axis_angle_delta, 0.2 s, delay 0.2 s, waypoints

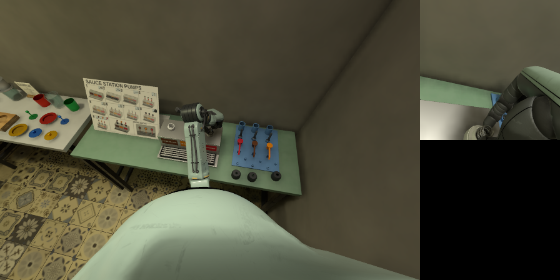R 627 -87 156, 1 0 -100, 66 -75 0, 5, tips 20 39 148, 21 73 150, 8 54 78, -13 51 69. Base. Head -8 56. Camera 101 -10 845, 55 -8 -83, -14 -99 0

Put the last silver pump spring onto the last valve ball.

position: 0.0 0.0 0.1; rotation: 0.08 0.87 0.48 0.6; gripper: 0.8; thumb: 0.0 -0.2 0.0; index: 0.0 0.2 0.0; middle: 0.0 0.0 0.0; ring: 0.0 -0.1 0.0
base: 0.0 0.0 0.0
